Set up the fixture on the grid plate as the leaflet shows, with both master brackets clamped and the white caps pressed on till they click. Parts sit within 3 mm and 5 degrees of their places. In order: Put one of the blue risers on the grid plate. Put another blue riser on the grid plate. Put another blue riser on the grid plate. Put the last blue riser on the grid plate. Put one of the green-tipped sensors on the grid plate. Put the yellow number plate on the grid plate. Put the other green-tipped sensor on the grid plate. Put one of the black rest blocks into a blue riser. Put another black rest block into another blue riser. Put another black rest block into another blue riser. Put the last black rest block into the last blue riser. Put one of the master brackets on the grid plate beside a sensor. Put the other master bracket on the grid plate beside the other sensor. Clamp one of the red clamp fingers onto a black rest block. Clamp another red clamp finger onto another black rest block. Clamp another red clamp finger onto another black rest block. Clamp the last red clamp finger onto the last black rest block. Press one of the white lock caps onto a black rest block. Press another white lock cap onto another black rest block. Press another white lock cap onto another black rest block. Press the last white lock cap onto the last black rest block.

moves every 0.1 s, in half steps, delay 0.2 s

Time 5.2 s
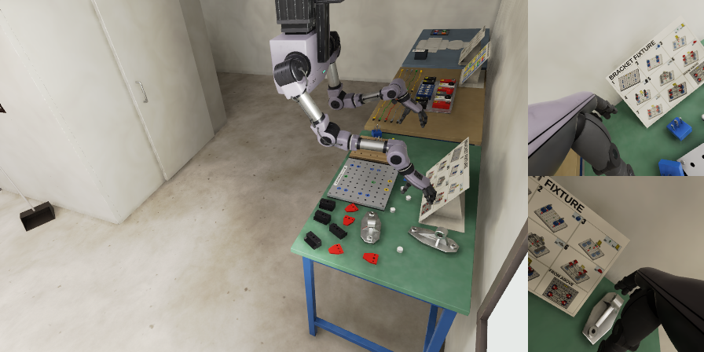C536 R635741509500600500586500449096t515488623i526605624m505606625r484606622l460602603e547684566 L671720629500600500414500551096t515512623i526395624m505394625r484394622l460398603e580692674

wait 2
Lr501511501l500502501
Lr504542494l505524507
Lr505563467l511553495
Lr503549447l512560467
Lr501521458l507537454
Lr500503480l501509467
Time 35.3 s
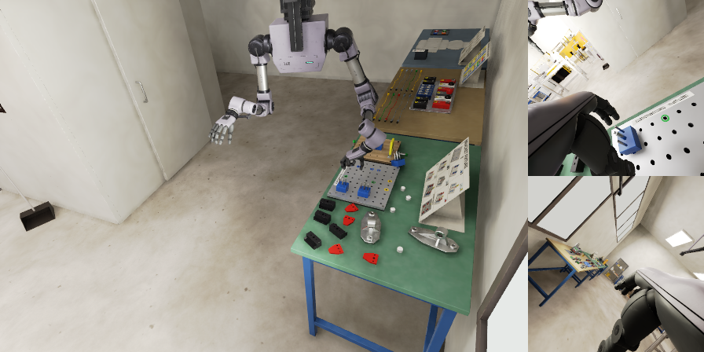C536 R421686580469584456471447420096t515488623i526605624m505606625r484606622l460602603e473694687 L586752589497600495595501470070t515496624i524411626m505411625r489460566l473462559e616687656

L564540516495474505500
L537546509495480503500
L519540505498486501500
L506524501498492501500
hold
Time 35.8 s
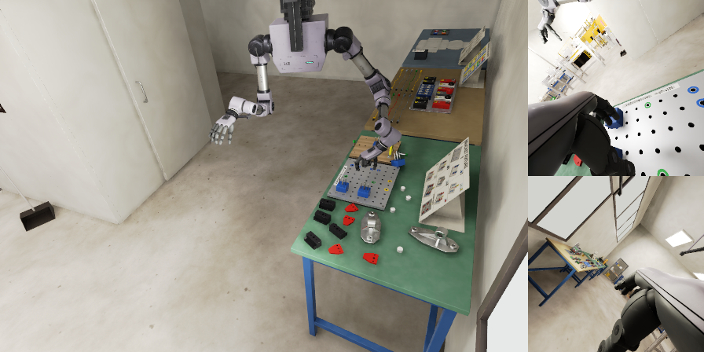C536 R421686580468584456471447420096t515488623i526605624m505606625r484606622l460602603e473694687 L603761593495599491600505492070t515496624i524411626m505411625r489460566l473462559e635676663

hold
L500500500500500500500
B499500500
B492502499
B479506499
B465510499
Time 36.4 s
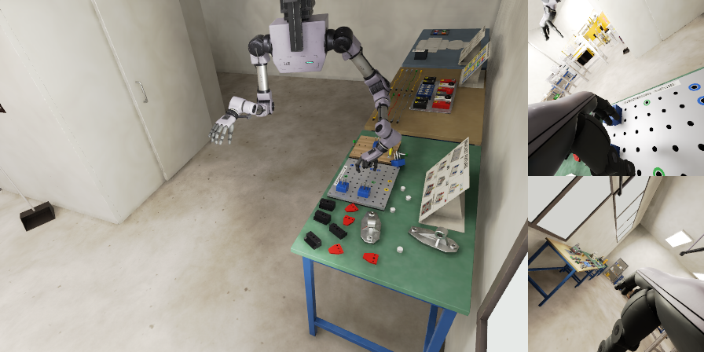C536 R421686581468584456471447420096t515488623i526605624m505606625r484606622l460602603e473694687 L604763593494599490600505495070t515496624i524411626m505411625r489460566l473462559e635677664

B452513500
B445515500
L500500502 B443516499
B445516499
B452513499
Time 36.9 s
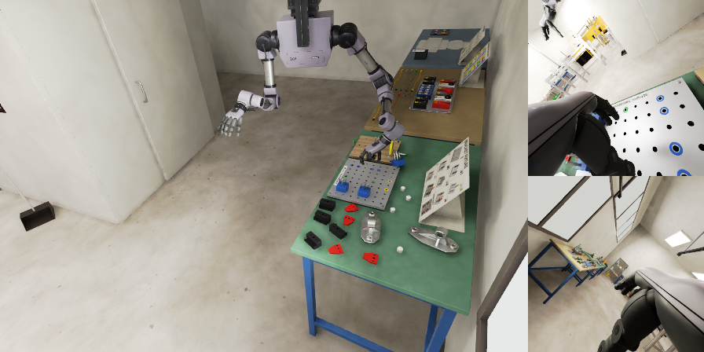C536 R433686601468584456471447420096t515488623i526605624m505606625r484606622l460602603e483694704 L615763613494599490600505494070t515496624i524411626m505411625r489460566l473462559e645677681

B462510499
B475507499
hold
hold
hold
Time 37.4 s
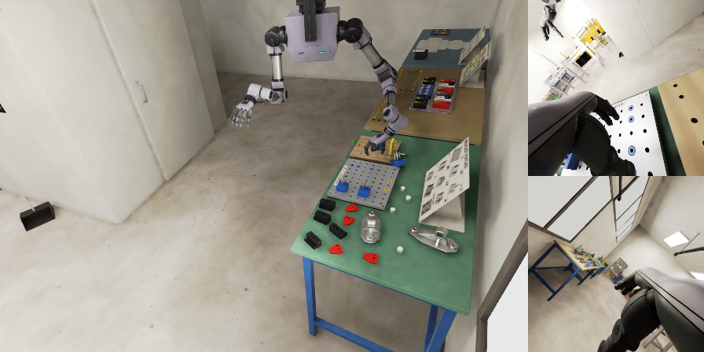C536 R444686620468584456471447420096t515488623i526605624m505606625r484606622l460602603e496694725 L626763632494599490600505494070t515496624i524411626m505411625r489460566l473462559e657677701

hold
hold
hold
L510486502498494500500
L523474506498488501500
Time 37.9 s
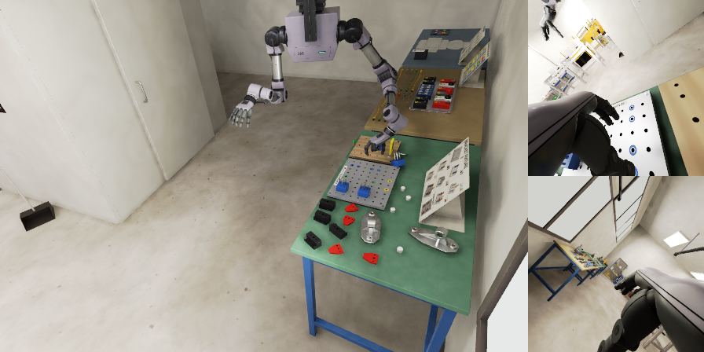C536 R443686619468584456471447420096t515488623i526605624m505606625r484606622l460602603e496694725 L626763630494599490600505494070t515496624i524411626m505411625r489460566l473462559e657677701

L545472511497482503500
L560480515495476503500
L579490522495472503500
L589496524493470504500
L591506523493470504500
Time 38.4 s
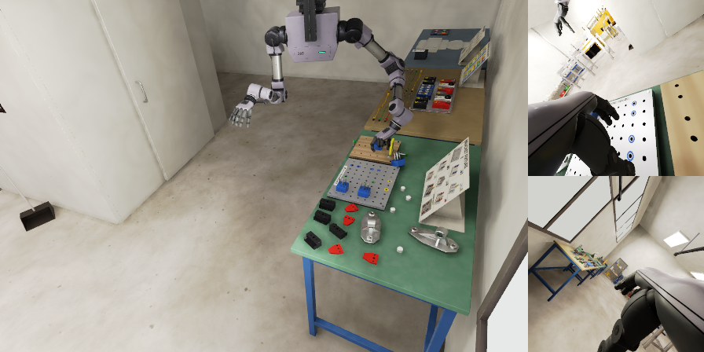C536 R443686619468584456471447420096t515488623i526605624m505606625r484606622l460602603e496694725 L636757633495599486599507509070t515496624i524411626m505411625r489460566l473462559e668667705

L585518521493470502500
L568532517494472501500
L547540512496478501500
L525542508498482501500
L511536505498488500500
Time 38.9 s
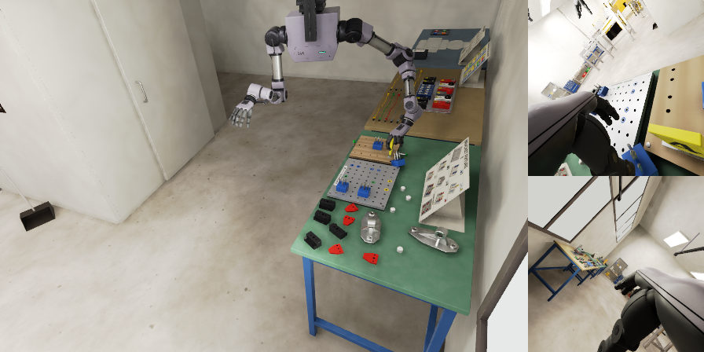C536 R443686619468584456471447420096t515488623i526605624m505606625r484606622l460602603e496694725 L658762638497598479593510535070t515496624i524411626m505411625r489460566l473462559e678654705

L501522502498492500500
L500506500
hold
hold
hold
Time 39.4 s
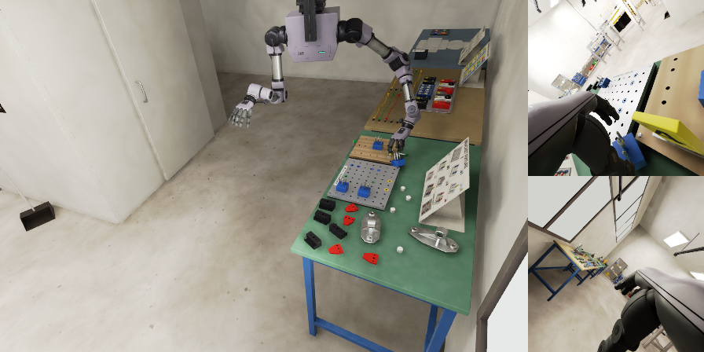C536 R443686619468584456471447420096t515488623i526605624m505606625r484606622l460602603e496694725 L660768639499597477590511542070t515496624i524411626m505411625r489460566l473462559e674660707

hold
L500500498
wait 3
L503524488
L506546477500498502500
L504552474
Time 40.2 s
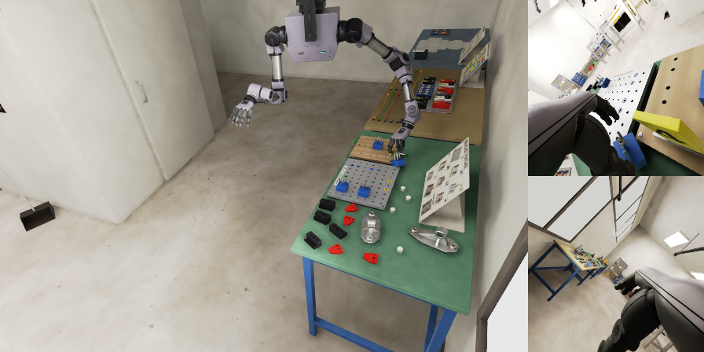C536 R443686619468584456471447420096t515488623i526605624m505606625r484606622l460602603e496694725 L660768639499597477590511542070t515496624i524411626m505411625r489460566l473462559e674660706

L505544479
L507540481
L503538480500500500500
L501522488
hold
